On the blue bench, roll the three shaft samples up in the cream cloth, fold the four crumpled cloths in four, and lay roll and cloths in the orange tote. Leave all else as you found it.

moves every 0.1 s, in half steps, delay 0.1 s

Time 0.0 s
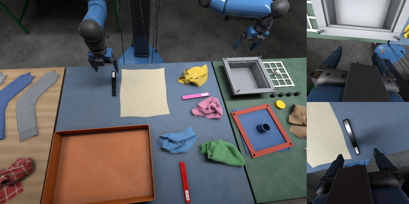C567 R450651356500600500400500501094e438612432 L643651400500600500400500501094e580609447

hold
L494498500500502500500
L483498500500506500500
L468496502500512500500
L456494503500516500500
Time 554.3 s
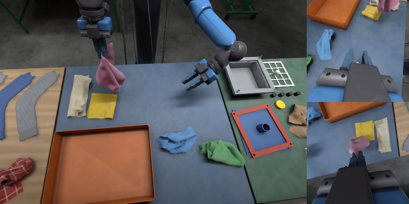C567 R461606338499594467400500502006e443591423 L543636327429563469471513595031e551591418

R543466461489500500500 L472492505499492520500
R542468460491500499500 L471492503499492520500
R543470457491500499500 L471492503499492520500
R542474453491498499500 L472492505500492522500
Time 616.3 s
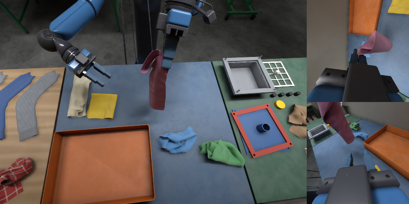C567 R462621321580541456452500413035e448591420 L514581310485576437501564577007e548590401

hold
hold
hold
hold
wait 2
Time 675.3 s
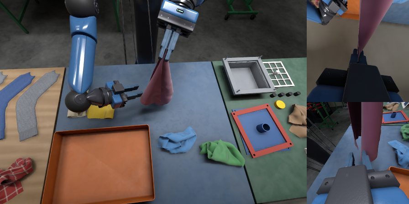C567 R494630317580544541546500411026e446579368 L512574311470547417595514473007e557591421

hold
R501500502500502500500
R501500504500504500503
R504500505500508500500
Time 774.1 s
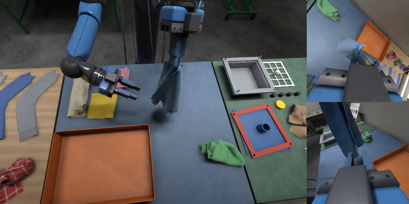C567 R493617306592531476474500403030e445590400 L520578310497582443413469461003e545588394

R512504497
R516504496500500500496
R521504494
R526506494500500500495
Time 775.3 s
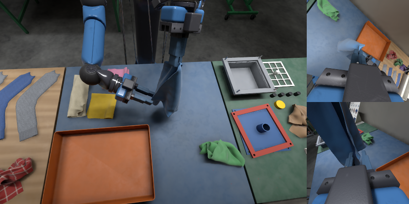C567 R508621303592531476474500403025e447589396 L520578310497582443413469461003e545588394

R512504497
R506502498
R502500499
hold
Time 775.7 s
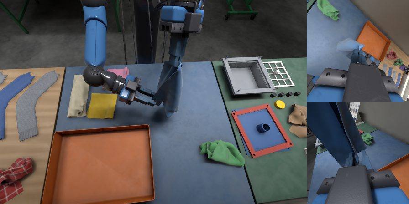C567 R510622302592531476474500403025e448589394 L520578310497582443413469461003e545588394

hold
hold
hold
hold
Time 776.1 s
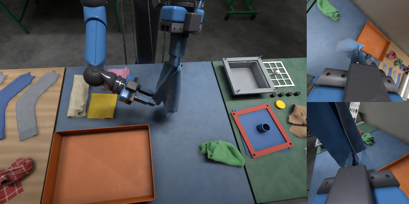C567 R510622302592531476474500403025e448589394 L520578310497582443413469461003e545588394

hold
hold
hold
hold
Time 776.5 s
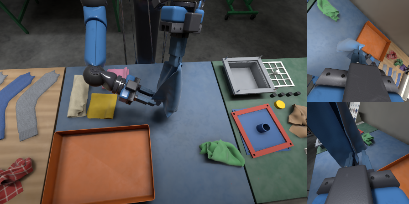C567 R510622302592531476474500403025e448589394 L520578310497582443413469461003e545588394

hold
hold
R500500500498500501491
hold
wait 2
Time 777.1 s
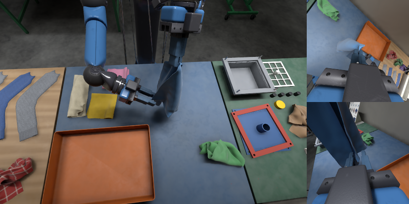C567 R510622302592531475474499403016e448589394 L520578310497582443413469461003e545588394

R501498502500500500492
R500498500500500500492
R500500500500500500495
hold
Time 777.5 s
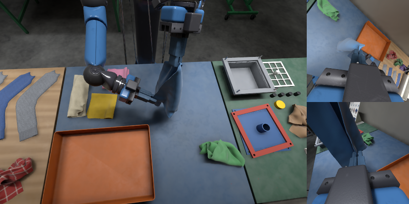C567 R510622302592531475474499403002e448589394 L520578310497582443413469461003e545588394

hold
hold
hold
hold
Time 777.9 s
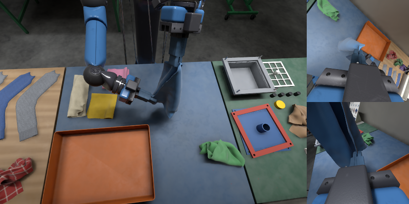C567 R510622302592531475474499403002e448589394 L520578310497582443413469461003e545588394

hold
hold
hold
hold
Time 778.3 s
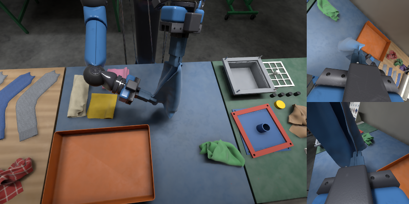C567 R510622302592531475474499403002e448589394 L520578310497582443413469461003e545588394

hold
hold
hold
hold
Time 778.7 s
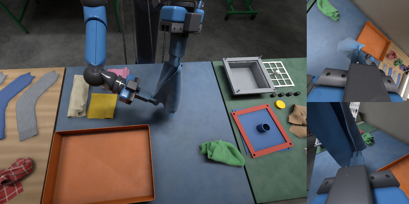C567 R510622302592531475474499403002e448589394 L520578310497582443413469461003e545588394

hold
hold
hold
hold
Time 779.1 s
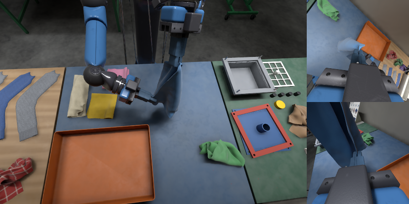C567 R510622302592531475474499403002e448589394 L520578310497582443413469461003e545588394

hold
hold
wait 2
R498496501503502501500 L503502501497504499500
R496492500503506503500 L504504500496506500500
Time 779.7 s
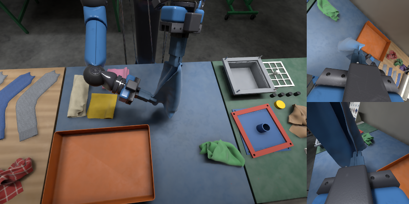C567 R510622302592531475474500403002e448589394 L520578310497582442413469461003e545588394

R494488500505510507500 L507506501496508500500
R493486503507514508500 L510506503493510499500
R488484503508518510500 L512510502491514499500
R486480501509520512500 L513512501489516500500
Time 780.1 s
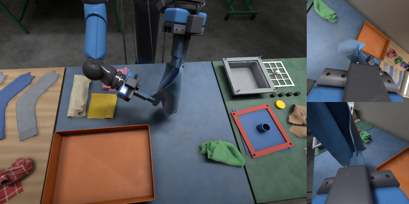C567 R508619302586538468464503407002e447590400 L522580310492578439410468471003e548590400

R486478501509520512500 L514512503489516500500
R486476501511522511500 L514512503489516500500
R486478501512522513500 L513514501490518497500
R484478502510522513500 L513514501490518497500
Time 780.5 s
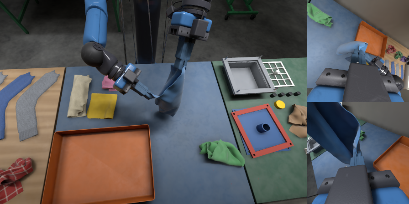C567 R505615302578547459451506413002e447590405 L525583311485574435407466483003e551591407

R484478502510522513500 L513514501489516500500
R484476504511522511500 L513512501489516500500
R484478504511522511500 L513514501489516500500
R486478501513522510500 L512514502489516500500
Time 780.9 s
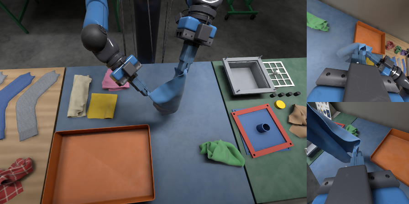C567 R501610303565558451436507423002e447591408 L528586311477569431406466498003e554591414

R490478502515520505500 L510516503491516499500
R492478501516520502500 L507520501493514499500
R494478502517522500500 L504520500491514499500
R494478502517522500500 L504520500491514499500
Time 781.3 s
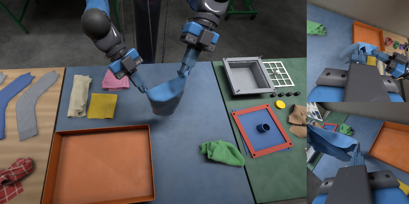C567 R499605303555566448425512435002e447591408 L530590311469565430406467511003e554591421

R494478502515520500500 L504520500491514499500
R494478502515520500500 L505520502491514499500
R493478505517522500500 L505518502491514499500
R493478505518522501500 L505518502491514499500
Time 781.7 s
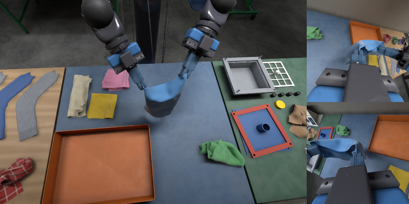C567 R498600304547572449415520450002e448590404 L531594311462560430408469523003e553590426

R493478503518520501500 L505520502493514499500
R493478503517520500500 L505520502493512499500
R495478504517522500500 L504520500491514499500
R495480504517522500500 L504520500491514499504
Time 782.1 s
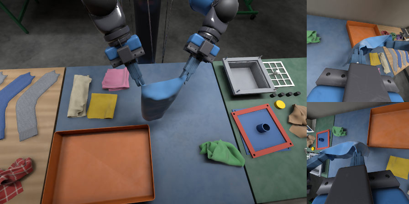C567 R496596305539578452409525467002e450590399 L532599312455556430410471534003e552590428

R495480504516520498500 L503518503493514499500
R495480504516520498500 L500518504494514500507
R495482504515520494500 L497518503492512501500
R495486504516520491500 L494518502491512499508
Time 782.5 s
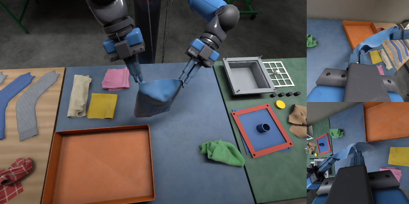C567 R495591306533584456406530486002e453588394 L532603312448552432415474545010e551590429

R497486503515520490500 L491518504493512499500
R497486503513520490500 L491518504493512499507
R497486503513522490500 L493518505493512499500
R498486505515522490500 L493518505494512500505
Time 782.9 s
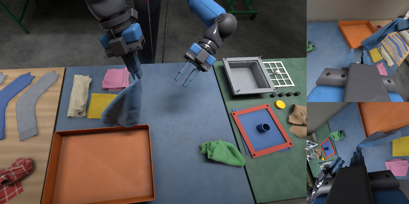C567 R494588307533586460407537504002e454587390 L530607313442549434419478554025e550589429

R498486505515520490500 L493518505492512501500
R497486503513520488500 L495518504491512499500
R497486503513520488500 L498518505493514499500
R498486505512518487500 L500518506493514499500
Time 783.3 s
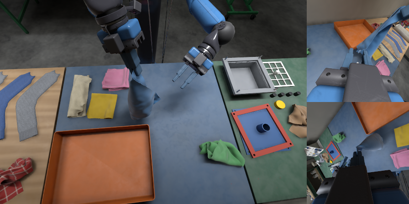C567 R494585308534587464413543523002e455586387 L529611314436545437425481563030e550590429

R496484506511518485500 L503518507493512499500
R495484504511520485500 L505518507493512499500
R497486503512520487500 L503516507494514500500
R498486505512520487500 L504516509492514501500
